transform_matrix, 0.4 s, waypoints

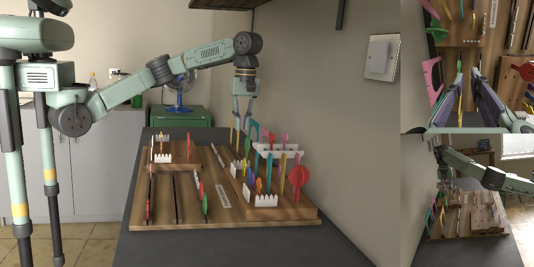R 768 -94 162, -1 0 -100, -100 1 1, 16. Base. Camera 501 -1075 386, 13 96 -25, 99 -13 3
matrix: -0.010 -1.000 -0.012 0.768 -1.000 0.010 -0.005 -0.094 0.005 0.012 -1.000 0.162; gripper: 0.016
base: 0.000 0.000 0.000

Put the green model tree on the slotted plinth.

matrix: -0.011 -1.000 0.002 0.792 -1.000 0.011 -0.002 -0.095 0.002 -0.002 -1.000 0.111
